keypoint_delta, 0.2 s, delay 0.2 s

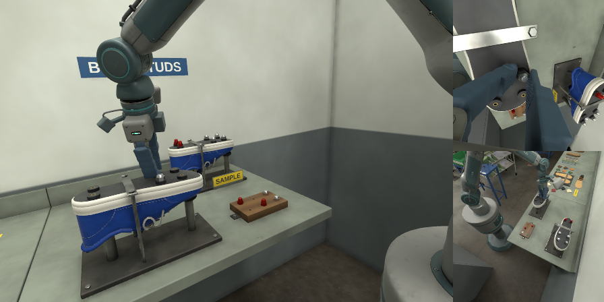R -187 163 533, -3 95 32, -10 -32 94, 21. Camera 353, -2 25 97, 100 7 0

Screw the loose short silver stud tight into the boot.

R503496501495499503486502493
